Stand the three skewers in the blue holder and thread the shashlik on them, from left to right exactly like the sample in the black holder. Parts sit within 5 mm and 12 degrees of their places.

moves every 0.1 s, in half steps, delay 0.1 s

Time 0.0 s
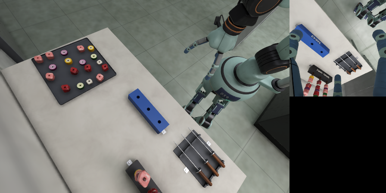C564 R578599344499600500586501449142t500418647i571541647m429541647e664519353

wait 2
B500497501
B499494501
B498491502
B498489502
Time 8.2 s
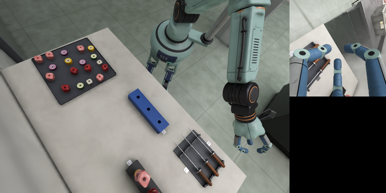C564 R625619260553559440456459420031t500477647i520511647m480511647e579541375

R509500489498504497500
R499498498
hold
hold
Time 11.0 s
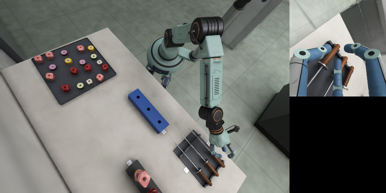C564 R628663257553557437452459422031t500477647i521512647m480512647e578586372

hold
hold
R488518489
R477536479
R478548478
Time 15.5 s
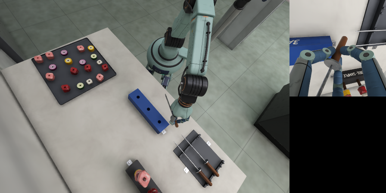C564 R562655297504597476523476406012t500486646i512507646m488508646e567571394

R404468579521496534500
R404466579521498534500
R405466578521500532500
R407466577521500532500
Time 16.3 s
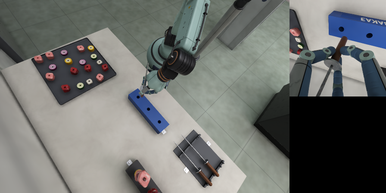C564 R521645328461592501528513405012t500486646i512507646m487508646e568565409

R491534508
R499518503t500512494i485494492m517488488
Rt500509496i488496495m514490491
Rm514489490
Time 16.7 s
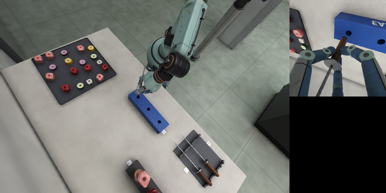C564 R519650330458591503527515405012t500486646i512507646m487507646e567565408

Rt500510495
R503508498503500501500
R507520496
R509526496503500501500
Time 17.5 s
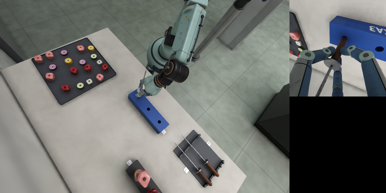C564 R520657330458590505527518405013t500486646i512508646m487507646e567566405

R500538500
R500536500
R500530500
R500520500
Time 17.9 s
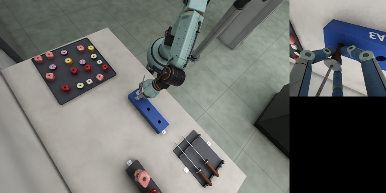C564 R520665330458591505527518405013t500486646i512508646m486507646e566567402

R500508500t499509495m516489489
hold
hold
Rt500505498i494498497m508494495
Rt500501500i499500500m500500501
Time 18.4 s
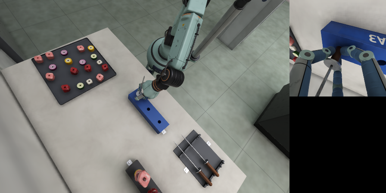C564 R520667330458591505527517405013t500486646i512508646m487507646e565568401

Rt500498500i502501500m498501500
Rt500496500i504502500m497502500
Rt500493500i507504500m495503499
Rt500493500i507503500m495503499
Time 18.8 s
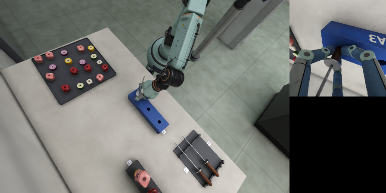C564 R520667330458591505527517405018t500483646i514509646m484509647e565568401

Rm497502500
Ri504501501
Ri504501501
Ri504502501
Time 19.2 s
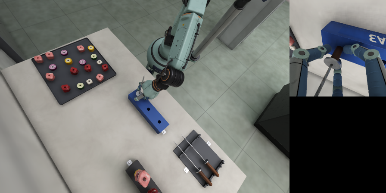C564 R520666330458591505527517405029t500476646i518511646m480511646e565568401

Rt500500501i505502502
hold
Ri505502502
hold
R513502498i506502502
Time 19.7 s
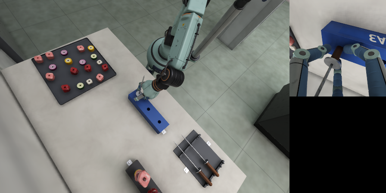C564 R520666330458591505527517405030t500476647i519511646m480511647e566568401

R538502496
R565488490499500498500
R585466484497502495500i506503503
R594456464491506487500i501501501
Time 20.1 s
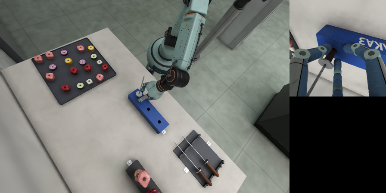C564 R528665329458591504527517405032t500476647i522512647m480511647e567567402

R590464437486510476500i497499499
R588474419481514465500
R589478409478516460500
R588478408476516461500
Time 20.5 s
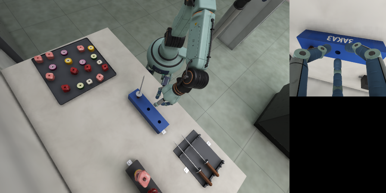C564 R548658317473596498522504403032t500476647i522512647m480511647e569568400

R587482411476514461500
R587488411475514459500
R588494408475516459500
R588502408477518458500
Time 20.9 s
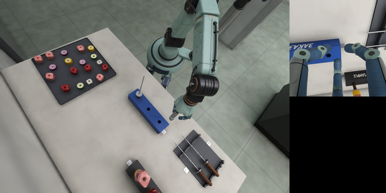C564 R568654298501599483509483402031t500476647i521512647m480511647e569571393

R590508408476518456500
R589514409474516457500
R586520409474516457500
R586528409476518456500
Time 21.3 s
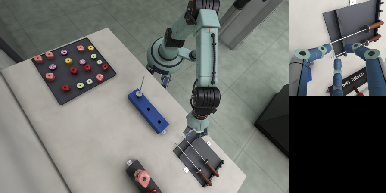C564 R588655278526590466489468406031t500476647i521512647m480511647e570576384

R587532411477518458500
R583534416476518461500
R576532423477516462500
R562528434481514467500
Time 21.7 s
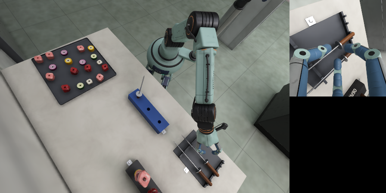C564 R607661259545573448467460415031t500476647i521512647m480511647e573585373

R543520452487510477500
R524512472491506487500
R510504486
R502502496498502497500
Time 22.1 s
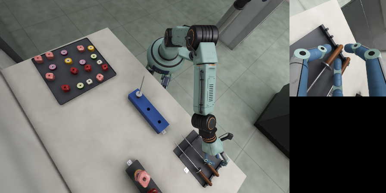C564 R618665249553559439454459421031t500476647i521512647m480511647e575592366

hold
hold
hold
R484510487
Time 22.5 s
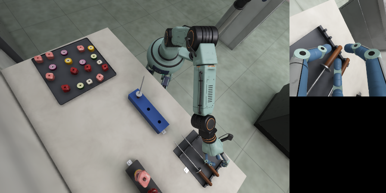C564 R618665248553557438452459422031t500476647i521512647m480511647e575592366

R471522474
R473536475
R483542485498500501500
R494542494
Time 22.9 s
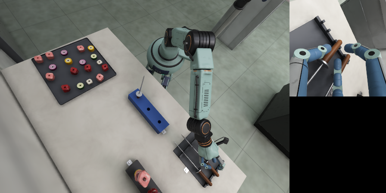C564 R613669244553557438453459422031t500476647i521512647m480511647e574597362

R499536498
R500522500
hold
Rm498502501
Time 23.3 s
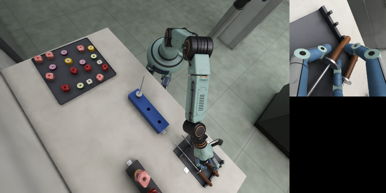C564 R613677244553557437453459422030t500476647i521512647m481510646e574600360

hold
Rm498503501
Rt500506500i495497500m504499500
Rm505498500
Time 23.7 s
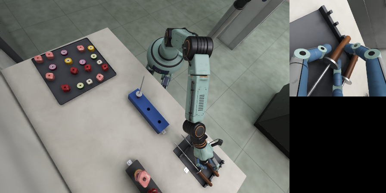C564 R613677244553557437453459422030t500477647i521512647m480510647e574600360

Rt500506500i495497500m505498500
Rt500506500i495497500m505497500
Rt500501500i495497500m505497500
Rt500502499i498499499m501499499
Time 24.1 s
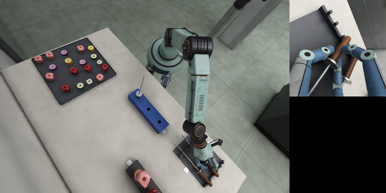C564 R613677244553557437453459422018t500483648i515508647m485508647e574600360

Rt500508496i492495495m509495495
Rt500514493i485491490m516491490
Rt500515493i483490490m518490489
Rt500512495i485491492m516491491
Rt500514493i485491491m518490489
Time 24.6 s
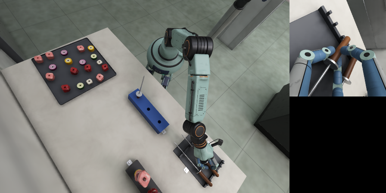C564 R613676244553557437452458422014t500485646i513508646m486508647e574600360

Rt500515492i483489489m519489487
Rt500516492i482489489m520488487
R500498500
R498476501
R496450505504498502500
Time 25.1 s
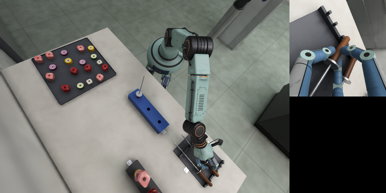C564 R613676244553557437452458423013t500486646i513507646m487509646e574600360

R477428523508494512500t500510495i489494494m514489491
R451424545514488524500
R425440567519484535500t500512494i488494493m516488489
R411460579523482542500t500513493i486493492m517486488
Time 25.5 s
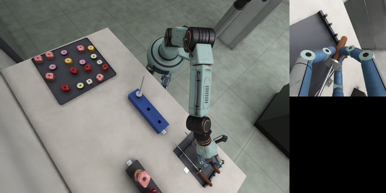C564 R607663249550564442460459418012t500486646i511506645m487509646e572592366

R404470583526480545500t500515492i484492490m519485486
R402472584526480545500
R407472584527480544500i484492491
R407472584528480546500
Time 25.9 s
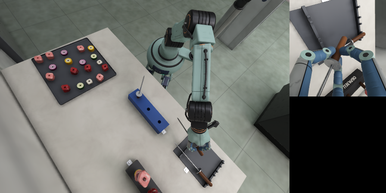C564 R587656266533586460484464408012t500486646i511506645m487508646e569583376

R405472585527480547500
R405472585526480545500
R407472584526482545500
R408474586526482545500
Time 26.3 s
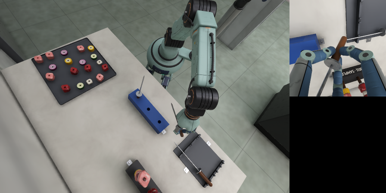C564 R566650285506598480507480402012t500486646i511506645m487508646e568577383

R408474586527480547500i485493491m519484486
R410478584528480546500
R417496577525482541500
R429516567521484534500
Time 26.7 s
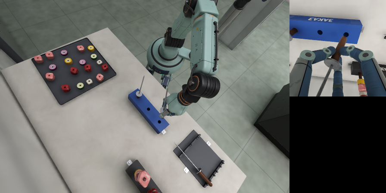C564 R545645303475597496524503403012t500486646i511506645m487508646e568572391

R455534544514490524500
R482540519508496512500
R494528506t499513494i488495494m515485489
R498510501t499510495i491497496m513487491
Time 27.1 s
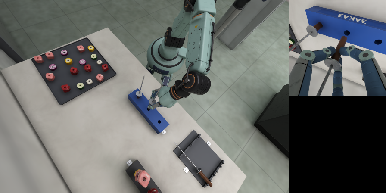C564 R534650313458591503530517406012t500486646i511506645m487508646e568570395

R500502500t499511495m514486490
hold
Rt499511494i492497496
hold
R503506501
